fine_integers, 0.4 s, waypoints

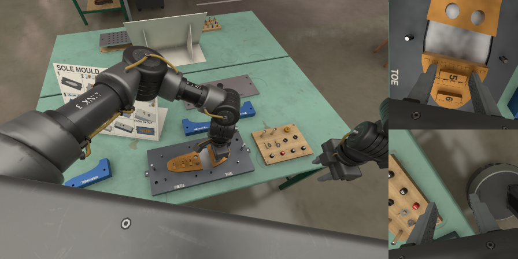R 369 -373 947, 0 0 -100, -100 -10 0, 48. L 420 -30 849, 0 0 -100, 92 39 0, 48. Base. Head 9 59. Camera 118 10 1516, 52 8 -85, 15 -99 0
36921,-37334,94705,23256,-21066,1,4825,41982,-2956,84879,-17388,-26146,-48,4835,0,0,0,1549,10213

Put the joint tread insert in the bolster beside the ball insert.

36923,-37333,94713,23257,-21066,3,4825,42028,-2923,87579,-17389,-26157,-34,4835,-3,0,-3,1539,10213
